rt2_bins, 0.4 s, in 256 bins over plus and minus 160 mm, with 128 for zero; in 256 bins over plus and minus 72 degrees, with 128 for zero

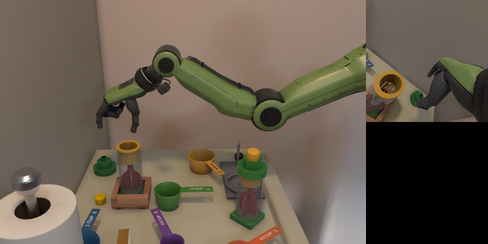R 761 -205 179, 17 -12 -98, 98 4 17, 48, tips 15 4 124, 15 90 125, 6 44 74, -10 41 66. Base. Camera 605 606 553, -2 -91 -41, -100 2 0

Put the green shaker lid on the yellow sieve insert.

0 149 110 96 96 123 153 126 128 128 128 128 128 128 128 128 128 128 128 128 128 128 128
